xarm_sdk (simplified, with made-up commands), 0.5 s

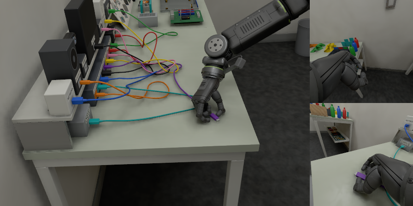R 228 -425 778, -7 47 -88, 99 14 0, 13, tips 15 21 90, 15 57 91, 5 37 62, -9 34 55, -18 33 50. L 420 305 1041, 4 -50 -87, -100 -9 1, 4, tips 15 -27 91, 15 -51 92, 6 -36 62, -8 -34 56, -18 -33 50. Base. Camera 630 117 1317, -32 -75 -58, -90 43 -6
right.set_servo_cartesian([228.4, -425.4, 777.6, -179.7, -28.2, 97.8])
right.set_gripper_position(135)
right.move_thumb(14.8, 21.3, 90.1)
right.move_index(14.6, 56.9, 91.0)
right.move_middle(5.1, 36.6, 62.2)
right.move_ring(-8.5, 33.8, 55.3)
right.move_little(-17.7, 32.8, 49.9)
left.set_servo_cartesian([419.8, 304.9, 1041.4, 179.7, -30.0, -84.9])
left.set_gripper_position(40)
left.move_thumb(14.6, -27.4, 90.7)
left.move_index(14.9, -51.3, 91.6)
left.move_middle(5.6, -36.4, 61.8)
left.move_ring(-7.9, -33.9, 55.7)
left.move_little(-17.7, -32.8, 50.2)
base.move(0.0, 0.0, 0.0)

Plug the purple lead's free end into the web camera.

right.set_servo_cartesian([225.3, -435.5, 774.4, -179.5, -28.3, 95.7])
right.set_gripper_position(111)
right.move_thumb(13.9, 23.0, 90.5)
right.move_index(14.3, 56.7, 92.1)
right.move_middle(5.2, 36.6, 61.8)
right.move_ring(-8.5, 33.8, 55.1)
right.move_little(-17.9, 32.8, 50.0)
left.set_servo_cartesian([420.1, 304.0, 1041.7, 179.6, -30.0, -84.9])
